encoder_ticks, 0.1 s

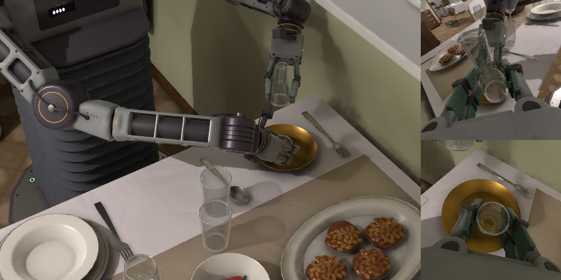R joints 52 -14 -53 48 -108 69 -64, 559 300 42, -18 69 -70, 97 25 0, 44. L joints -29 33 31 128 -94 61 -46, 468 355 133, 66 -58 -47, -66 -75 1, 47. Torso joints 282. Camera 1507 -465 1245, -62 37 -70, 52 85 -1
2639,1888,1448,2597,823,2833,1324,44,1717,2424,2398,3501,976,2744,1524,47,282

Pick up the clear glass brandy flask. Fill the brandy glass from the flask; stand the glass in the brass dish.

2642,1913,1452,2640,829,2853,1346,63,1727,2427,2384,3491,971,2737,1524,37,282
